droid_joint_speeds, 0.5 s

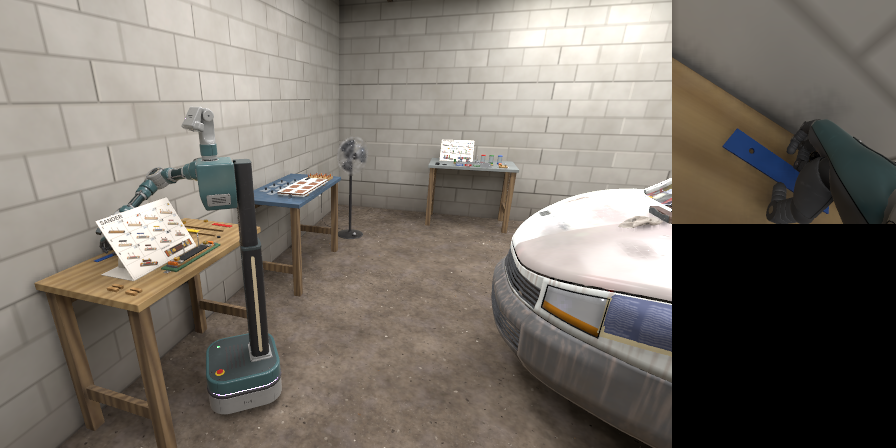R joints 77 39 -110 91 40 -73 114, 589 -200 5, 0 1 -100, 75 -67 -1, 25, tips 16 19 106, 16 75 108, 6 43 74, -10 40 66, -22 39 60. Torso joints 783. Base. Camera 39 1782 768, -30 -89 -33, -95 32 0

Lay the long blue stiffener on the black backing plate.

[-0.03, -0.01, 0.00, -0.03, -0.02, 0.02, 0.01, 0.75, 0.001, 0.004, 0.000, 0.001, -0.004, 0.001, 0.000, 0.000, 0.000, 0.000, 0.000, 0.000, 0.000, 0.000, 0.000, 0.000, 0.000, 0.000, 0.000]
